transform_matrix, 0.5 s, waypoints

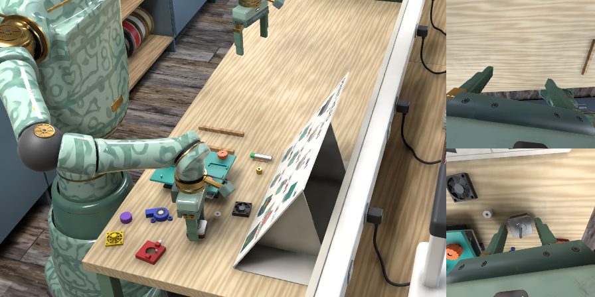R 498 -309 26, 0 -1 -100, 17 -99 1, 58. L 432 317 151, 1 0 -100, -29 -96 0, 110. Base. Camera 973 -1252 1055, -31 73 -61, 94 34 -6
right matrix: 0.986 0.168 -0.003 0.498 0.168 -0.986 -0.006 -0.309 -0.004 0.005 -1.000 0.026; gripper: 0.058
left matrix: 0.956 -0.292 0.007 0.432 -0.292 -0.956 0.001 0.317 0.007 -0.003 -1.000 0.151; gripper: 0.110
base: 0.000 0.000 0.000

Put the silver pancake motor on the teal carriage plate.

right matrix: 0.986 0.167 0.000 0.498 0.167 -0.986 -0.005 -0.309 -0.001 0.005 -1.000 0.019; gripper: 0.035
left matrix: 0.956 -0.292 0.008 0.432 -0.292 -0.956 0.001 0.317 0.007 -0.003 -1.000 0.151
